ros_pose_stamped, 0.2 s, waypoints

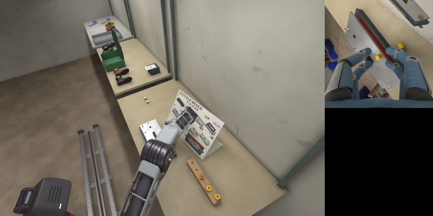R 782 558 111, -40 41 -82, 57 -59 -57, 32, tips 18 -24 147, 18 24 146, -18 24 147, -18 -24 147. Base. Camera 527 -114 1035, 24 68 -69, 90 -43 -11
pose: {position: {x: 0.7824, y: 0.5579, z: 0.1110}, orientation: {x: -0.884, y: -0.358, z: 0.112, w: 0.280}}
gripper: {position: 0.0320}
thumb: {thumb_x: 0.0184, thumb_y: -0.0240, thumb_z: 0.1469}
index: {index_x: 0.0184, index_y: 0.0241, index_z: 0.1464}
middle: {middle_x: -0.0184, middle_y: 0.0236, middle_z: 0.1470}
ring: {ring_x: -0.0184, ring_y: -0.0240, ring_z: 0.1465}
base: {forward: 0.0000, left: 0.0000, turn_left: 0.000}

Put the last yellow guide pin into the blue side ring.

pose: {position: {x: 0.7869, y: 0.5596, z: 0.1105}, orientation: {x: -0.795, y: -0.505, z: 0.044, w: 0.331}}
thumb: {thumb_x: 0.0184, thumb_y: -0.0234, thumb_z: 0.1468}
index: {index_x: 0.0184, index_y: 0.0235, index_z: 0.1463}
middle: {middle_x: -0.0184, middle_y: 0.0237, middle_z: 0.1470}
ring: {ring_x: -0.0184, ring_y: -0.0241, ring_z: 0.1465}
base: {forward: 0.0001, left: 0.0002, turn_left: 0.000}
